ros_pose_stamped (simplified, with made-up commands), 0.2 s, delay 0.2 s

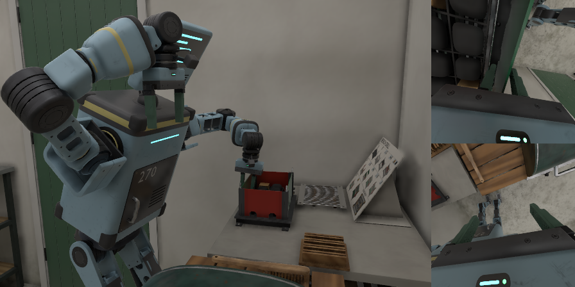R 325 -266 442, 0 0 -100, 0 -100 0, 110. L 309 357 85, -11 -2 -99, -98 -14 11, 31. Base. Camera 772 -968 532, -41 90 -18, 91 41 -2
right_pose: {position: {x: 0.3254, y: -0.2664, z: 0.4418}, orientation: {x: -1.000, y: 0.000, z: -0.002, w: 0.000}}
right_gripper: {position: 0.1100}
left_pose: {position: {x: 0.3087, y: 0.3571, z: 0.0854}, orientation: {x: 0.754, y: -0.655, z: -0.034, w: 0.042}}
left_gripper: {position: 0.0309}
base: {forward: 0.0000, left: 0.0000, turn_left: 0.000}

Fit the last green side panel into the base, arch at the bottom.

right_pose: {position: {x: 0.3252, y: -0.2664, z: 0.4416}, orientation: {x: -1.000, y: 0.000, z: -0.002, w: 0.000}}
left_pose: {position: {x: 0.3079, y: 0.3539, z: 0.0655}, orientation: {x: 0.753, y: -0.655, z: -0.040, w: 0.045}}
